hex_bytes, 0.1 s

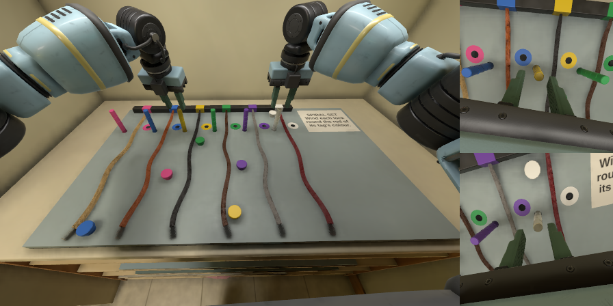R 169 261 468, 1 100 9, 100 -1 1, 36. L -178 263 460, 3 97 25, 99 1 -14, 36. Base. Head -3 47. Camera 1192, 0 73 68, 100 0 0

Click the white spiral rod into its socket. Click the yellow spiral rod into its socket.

7FB7FF841800800800AB280581182B80280E802ABA800800800800800
